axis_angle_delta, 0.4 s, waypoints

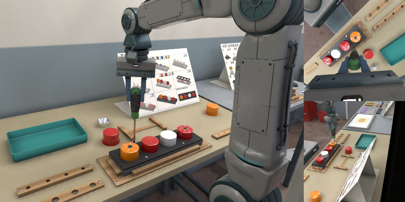R 448 33 1073, 1 -1 -100, 57 82 -1, 31. Base. Camera -117 388 1351, 74 -55 -40, -57 -82 6

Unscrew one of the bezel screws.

position: -0.1 0.0 0.6; rotation: 0.02 -0.04 -1.00 12.0; gripper: 0.0
base: 0.0 0.0 0.0
